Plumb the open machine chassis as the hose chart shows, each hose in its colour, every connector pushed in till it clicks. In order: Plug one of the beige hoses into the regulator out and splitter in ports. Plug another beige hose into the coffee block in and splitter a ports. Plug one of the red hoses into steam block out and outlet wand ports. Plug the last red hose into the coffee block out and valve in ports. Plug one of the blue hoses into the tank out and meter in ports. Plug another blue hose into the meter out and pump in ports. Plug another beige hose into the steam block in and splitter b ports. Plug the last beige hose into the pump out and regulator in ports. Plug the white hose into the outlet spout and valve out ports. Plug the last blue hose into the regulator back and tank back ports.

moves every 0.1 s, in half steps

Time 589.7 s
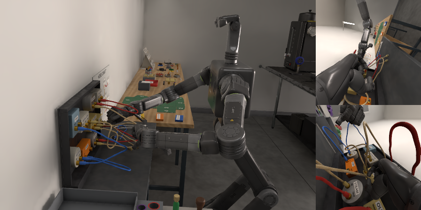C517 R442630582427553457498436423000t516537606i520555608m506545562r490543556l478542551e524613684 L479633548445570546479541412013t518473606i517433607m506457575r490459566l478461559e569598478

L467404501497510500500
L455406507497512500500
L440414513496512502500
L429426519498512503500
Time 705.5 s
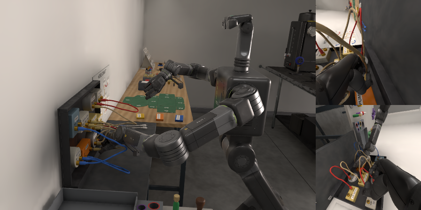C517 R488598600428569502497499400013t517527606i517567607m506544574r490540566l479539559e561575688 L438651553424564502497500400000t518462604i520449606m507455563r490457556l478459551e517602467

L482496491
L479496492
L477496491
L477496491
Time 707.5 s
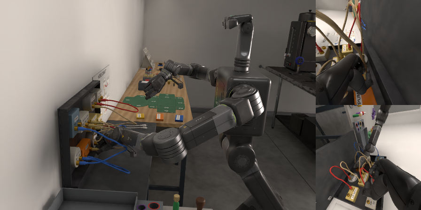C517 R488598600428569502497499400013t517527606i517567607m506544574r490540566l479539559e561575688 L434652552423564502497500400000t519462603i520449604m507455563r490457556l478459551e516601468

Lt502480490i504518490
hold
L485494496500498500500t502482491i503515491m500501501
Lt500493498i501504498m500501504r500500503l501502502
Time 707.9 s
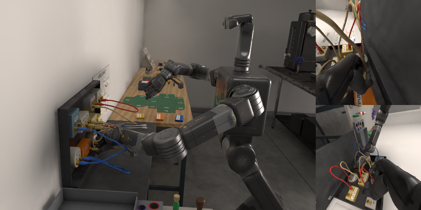C517 R488598600428569502497499400013t517527606i517567607m506544574r490540566l479539559e561575688 L434652552423564502498500400000t519462603i520449604m507455564r490457556l478459551e516601468

L486494495t499506504i498490503m499501508r500502508l501502505
Lt498511503i497483504m499502508r500501506l501502508
Lt498513503i497483503m500500507r500501503
Lt499507501i498490501m500500502r500500502l500500503
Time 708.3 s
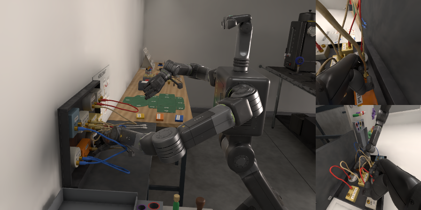C517 R487598600428569502497499400013t517527606i517567607m506544574r490540566l479539559e561575688 L432651552423564501498500400012t517472606i517433608m506457573r490459563l479461559e515600469

Li499498500m500499502l500500501
Li500501500m500500501r500500502
L507498500
L515496504r500501501
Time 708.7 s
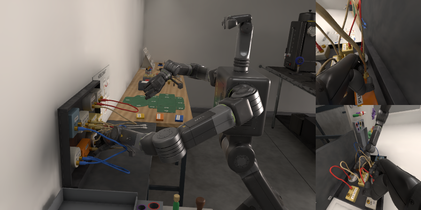C517 R487598600428569502497499400013t517527606i517567607m506544574r490540566l479539559e561575688 L433651552423564501498500400013t517473607i517433608m506457574r490459565l479461559e515600469

L518490503r500501501
L514480498
L516472489
L525466479
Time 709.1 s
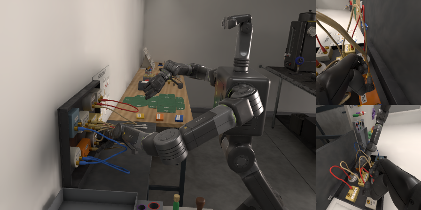C517 R487598600428569502497499400013t517527606i517567607m506544574r490540566l479539559e561575688 L436648551423564501498500400013t517473607i517433608m506457574r490460566l479461559e517600466

L542466467
L559472451
L572478444
L580476445
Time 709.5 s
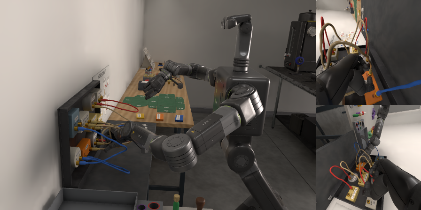C517 R487598600428569502497499400013t517527606i517567607m506544574r490540566l479539559e561575688 L448642542423564501498500400013t517473607i517433608m506457574r490460566l479461559e523600454

L583476455e549490437
L585474463501500498500
L586474474
L604468487502504497500
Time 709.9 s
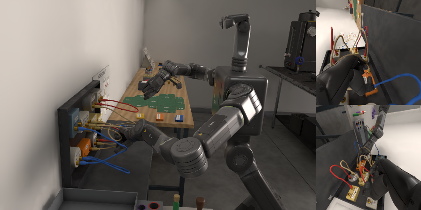C517 R485599601428570502497499400013t517527606i517567607m506544574r490540566l479539559e562575688 L460640536426567497502497400014t517473607i517431609m506457574r490460566l479461560e532598444

L512492497502500501500 B500500500
L479498485500498507500
hold
L498502493505502504500l501501499
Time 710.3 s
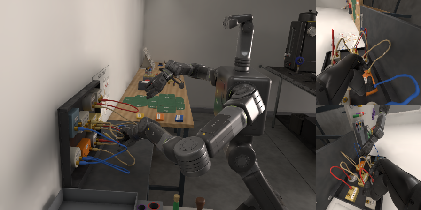C517 R488597600427569502497499400013t517527606i517567607m506544574r490540566l479539559e562575688 L462639535426567496502496400013t517473607i517433608m506457574r490460566l478460561e531598444

hold
Ll502501498
hold
Ll502501499
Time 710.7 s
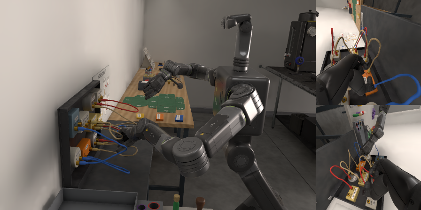C517 R487598600428569502497499400013t517527606i517567607m506544574r490540566l479539559e562575688 L461639535425567497502497400013t517473607i517433608m506457574r490460566l479460560e531598444

hold
Ll501502499
L501498496
Lm499505500r500503501l501502501
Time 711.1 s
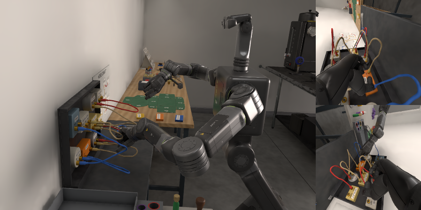C517 R487598601428569502497499400013t517527606i517567607m506544574r490540566l479539559e562575688 L461639535425567497502496400013t517473607i517433608m506457574r490460566l479461560e531598444

Lm499500504r499499506l501499505
Lm499498507r499499506l500500505
Lm500498507r498499506l499500505
Lm500497507r499498506l499499505
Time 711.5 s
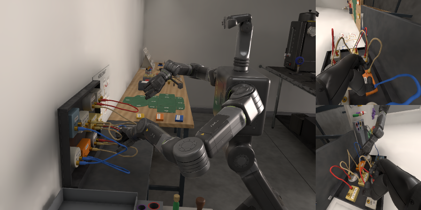C517 R487598600428569502497499400013t517527606i517567607m506544574r490540566l479539559e562575688 L461639535425566497502497400013t517473607i517433608m506457581r489460574l478460566e531598444

Lm500497507r499498507l499499505
Lm500496507r500497507l500498505
Lm500496507r500497507l500498505
Lm499496507r500496506l500497505
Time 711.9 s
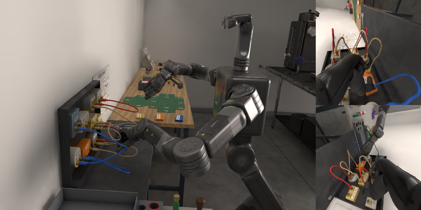C517 R487598600428569502497499400013t517527606i517567607m506544574r490540566l479539559e562575688 L461639535425566497502497400015t517473607i517433608m506453590r488456583l477457573e532598444

Lm499495507r500496506l500497505
Lm500495506r500495506l500497505
Lm500494506r500495506l499496505
Lm500494506r500495506l499496505
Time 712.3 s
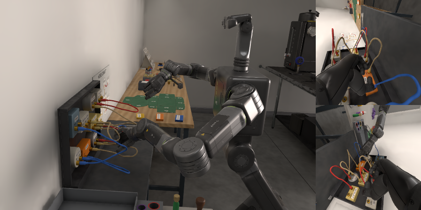C517 R487598600428569502497499400013t517527606i517567607m506544574r490540566l479539559e562575688 L461639535425566497502497400018t517473607i518433608m505447598r488450591l476452579e532598444

Lm500493506r500494506l499496505
Lm500493506r500494506l500495504
R501498498 Lm500493505r500493505l501495504
Lm500492505r500493505l501494504
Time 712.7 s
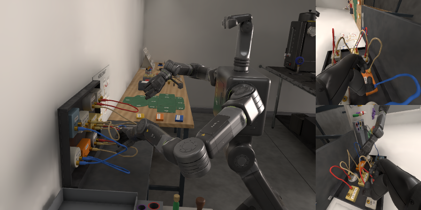C517 R487598600428569502497499400013t517527606i517567607m506544574r490540566l479539559e562575688 L461639535425566497502498400022t517473607i518432608m505439605r488442598l477446585e532598444

Lm500492505r500493505l500494504
Lm500492505r500492504l499494504
Lm500491504r500492504l499493503
Lm500491504r500492504l499493503
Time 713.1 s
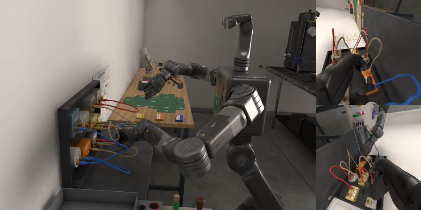C517 R487598600428569502497499400013t517527606i517567607m506544574r490540566l479539559e562575688 L461639535425566497502498400027t517473607i518433608m504428611r488432604l476437590e532598444

Lm500491503r500491503l500493503
Lm500490503r500492503
Lm501491502r500494503l500497502
Lm501493502r500496502l500497502
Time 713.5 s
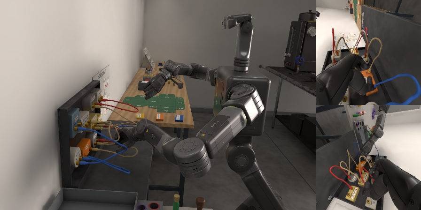C517 R487598600428569502497499400013t517527606i517567607m506544574r490540566l479539559e562575688 L461639535425566497502498400033t517473607i517433608m504416615r488423609l476431594e532598444

Lm500495502r500496502
L500504500m500497502r500497502l499498502
L497512500m500497502r500497502l499498502
L497518500m500497502r500498502l500498502
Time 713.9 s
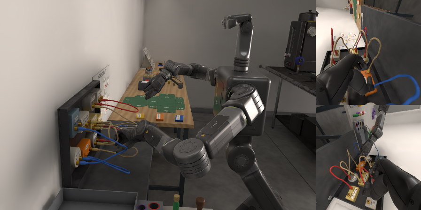C517 R487598600428569502497499400013t517527606i517567607m506544574r490540566l479539559e562575688 L460641535425566498501498400036t517473607i517433608m504411618r488418611l475428596e532599444

L500518503m500497502r500497502l500498502
L508514503m500497502r500497502l500498502
L515508504m500497502r499497502l500497502
L524504501m500497502r499497502l500497502
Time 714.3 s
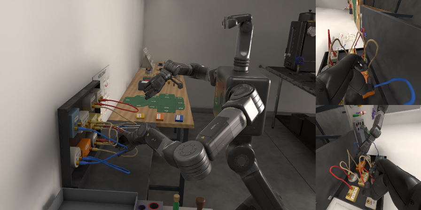C517 R487598600428569502497499400013t517527606i517567607m506544574r490540566l479539559e562575688 L462644536425566498501498400038t517473607i517433608m504407621r488414614l476424599e532601445

L534500498m500497502r500497502l500497501
L541496495m500497502r500497502l499497501
L544492495m500497501r500497502l499497501
L532492494m500496501r500497501
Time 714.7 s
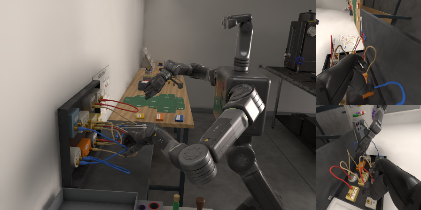C517 R487598600428569502497499400013t517527606i517567607m506544574r490540566l479539559e562575688 L470643535425566498502498400040t517473607i517433608m504403623r488410617l475420601e536603442

Lm500496501r500496501l500498501
Lm500497501r500496501l500498501
Lm500497501r500497501l500498501
Lm500497501r500497501l500497501
Lm500497501r500497501l500497501
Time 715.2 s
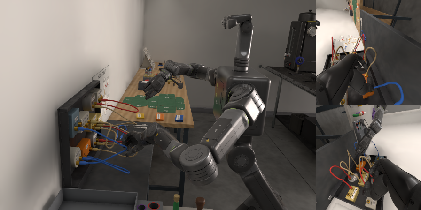C517 R487598600428569502497499400013t517527606i517567607m506544574r490540566l479539559e562575688 L471643535425566498502498400043t517473607i517433608m504397625r488404618l474416602e537603441

Lm500497501r500497501l500497501
L500498500m500497501r500497501l500497501
Lr500497501l500497501
L500500500r500496501l499497500
Lr500496500l499496500
Lr500496500l499496500
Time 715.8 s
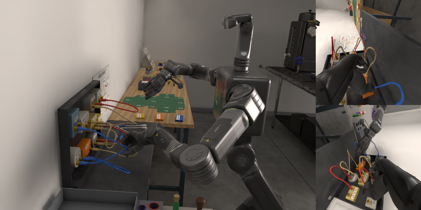C517 R487598600428569502497499400013t517527606i517567607m506544574r490540566l479539559e562575688 L471643535425566498502498400045t517473607i517433608m504393626r487397620l473409603e537603442

Lr500496500
Lt500499500i500501500m500544488r500541493l503535494
Lt501494498i501506498m502563453r502565460l506554465
Lt500499500i500501500m502550449r503552445l505542455
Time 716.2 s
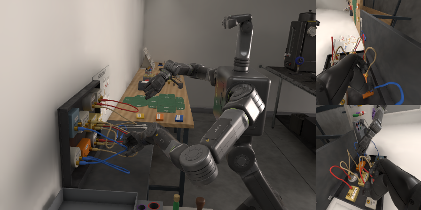C517 R487598600428569502497499400013t517527606i517567607m506544574r490540566l479539559e562575688 L471643535425566498502498400011t517470606i518437607m505450595r489453595l478457582e537603442

Lt501494498i501504498m502517465
Lt500502501i499498501
Lt500502500r500500498l500500498
Lr500500499
